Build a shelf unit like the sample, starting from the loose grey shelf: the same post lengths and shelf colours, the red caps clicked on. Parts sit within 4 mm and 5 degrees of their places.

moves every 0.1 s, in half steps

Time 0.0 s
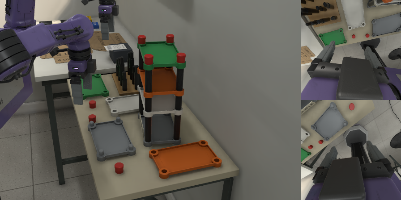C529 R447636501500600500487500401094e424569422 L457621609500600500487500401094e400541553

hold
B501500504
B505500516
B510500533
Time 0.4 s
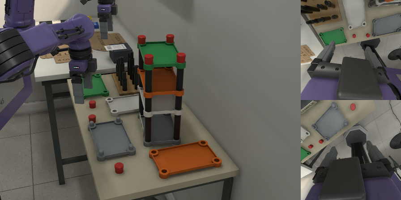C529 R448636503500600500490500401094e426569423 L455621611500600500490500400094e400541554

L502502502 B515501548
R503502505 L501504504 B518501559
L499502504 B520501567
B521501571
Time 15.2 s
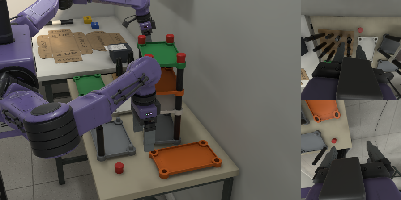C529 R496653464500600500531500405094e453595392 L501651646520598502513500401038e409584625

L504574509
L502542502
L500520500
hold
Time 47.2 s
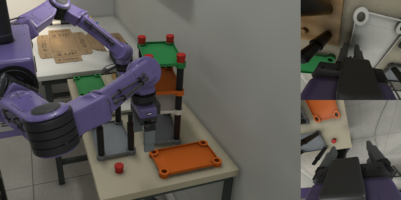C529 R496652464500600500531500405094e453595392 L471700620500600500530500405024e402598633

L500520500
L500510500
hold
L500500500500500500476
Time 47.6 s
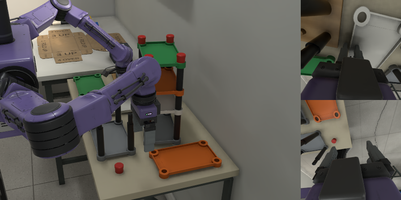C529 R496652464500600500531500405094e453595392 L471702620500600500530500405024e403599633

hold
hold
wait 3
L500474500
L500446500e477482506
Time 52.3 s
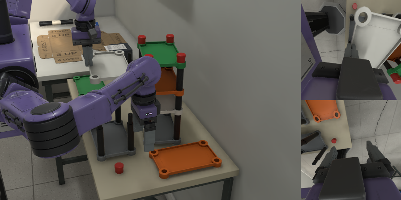C529 R496652464500600500531500405094e453595392 L447625540501600501597499522003e389545593

L494630477498488498500e541490432
L496622487500492498500e548498440
L499600496
L498574500
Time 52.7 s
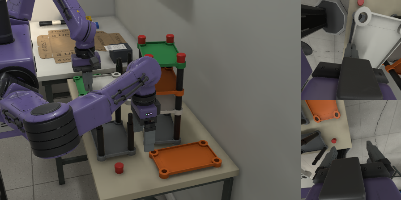C529 R496653464500600500531500405094e453595392 L446649535501600501595499530003e397544582

L500542500
hold
hold
hold
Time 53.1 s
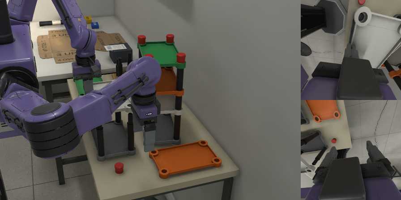C529 R496652464500600500531500405094e453595392 L446655535501600501595499530003e400545580

L500520502
L500542502
L500556502e528506459
L502556500e527506454
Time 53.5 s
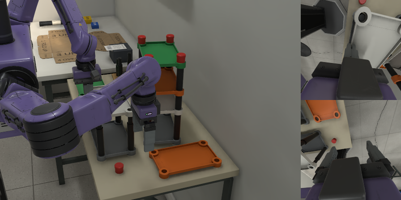C529 R496652464500600500531500405094e453595392 L445660535501600501595499530003e404546576

L500548500e521504453
L500540500e514504456
L500524500e506502469
Le501500484
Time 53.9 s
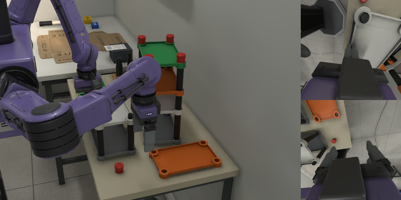C529 R496653464500600500531500405094e453595392 L446668535501600501595499530003e407546569

hold
hold
hold
L500502500500500500519
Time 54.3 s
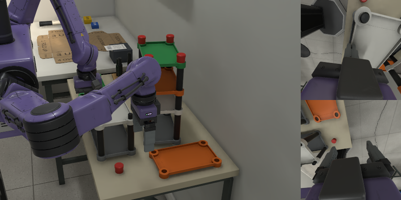C529 R496653464500600500531500405094e453595392 L446668535501600501595499530003e407546568

hold
hold
L500502502
L500500502
L500486502
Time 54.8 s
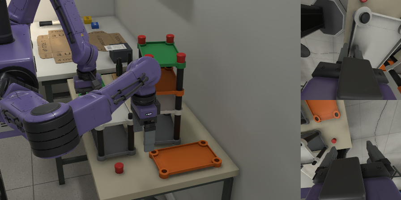C529 R496653464500600500531500405094e453595392 L446668535501600501595499530022e407546568

L500466502
L500452508500504500500
L504452521500508500500
L511460547500516500500
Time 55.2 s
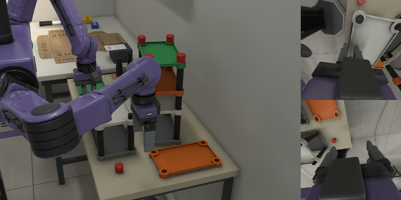C529 R496652464500600500531500405094e453595392 L446661537501600501596498527022e402544573

L520470577500526500500
L525478604500534500500e479512598
L528486621500540500503e482522608
L531494628500542500500e481532610
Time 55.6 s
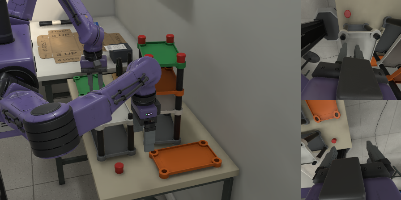C529 R496652464500600500531500405094e453595392 L450657555502600500600499507025e398546588

L532498630502544500500e479538602
L532502632502544500500e478544596
L532504632502544500505e477546589
L530508632502544500500e478550583
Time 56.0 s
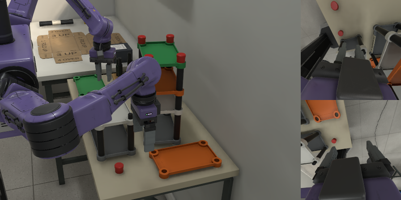C529 R496652464500600500531500405094e453595392 L456657577501600499598499481030e394553606

L532510632502544500500e479554577
L532512632502544500500e483558570
L532512632502544500505e484558564
L532514632504544501500e487558557
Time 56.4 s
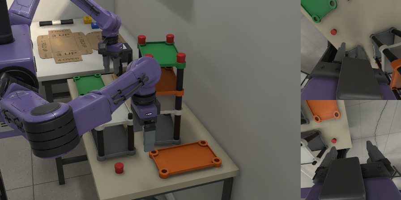C529 R496652464500600500531500405094e453595392 L461659600501600499590499456035e390563619

L532514632504544501500e493558550
L532518632502544500500e498558544
L532518632502542500503e503556537
L531520626502542500500e509552530
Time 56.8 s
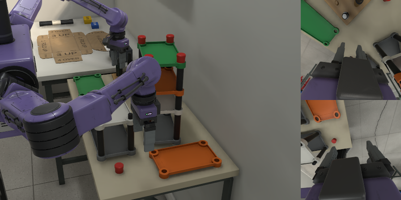C529 R496652464500600500531500405094e453595392 L466661619500600499578499437038e389573627

L529522617502540498500e514550525
L523522596502532498500
L517522570502522498500
L511516541502512500500
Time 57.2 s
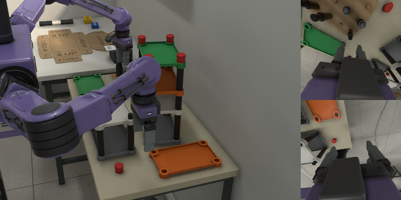C529 R496652464500600500531500405094e453595392 L470666638500600500563500422038e392580631

hold
hold
hold
hold
L502516500
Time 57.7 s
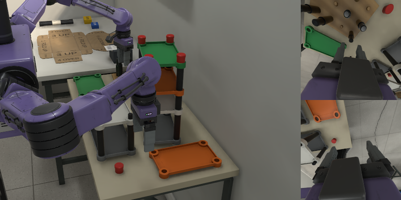C529 R496653464500600500531500405094e453595392 L471666639500600500562500421038e393581631

L502534500
L502554500
L502566500
L500566500e515528507
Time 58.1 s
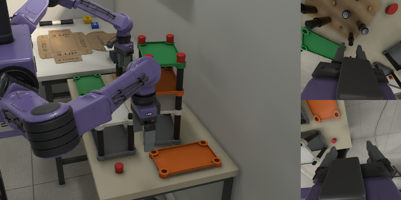C529 R496653464500600500531500405094e453595392 L471673639500600500562500421038e396584631

L500558500
L500546500
L500534500
L500522500
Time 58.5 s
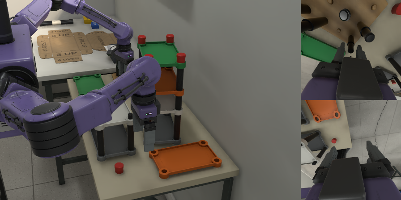C529 R496652464500600500531500405094e453595392 L471683639500600500562500421038e398588632

hold
hold
L500500500500502500462
hold
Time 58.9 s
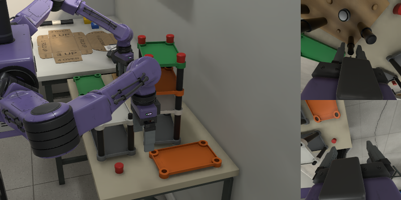C529 R496653464500600500531500405094e453595392 L471685639500600500561500421024e399588632

hold
hold
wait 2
L500474500
L498446498
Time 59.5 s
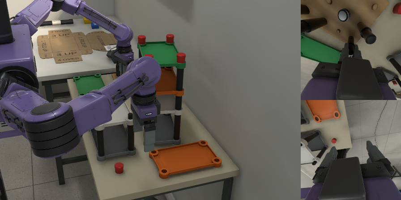C529 R496653464500600500531500405094e453595392 L471685639500600500561500421017e398588632

L498416487
L495402471500502500500e467462494
L494398446500504500500e467458490
L492400421500506500500e470454486
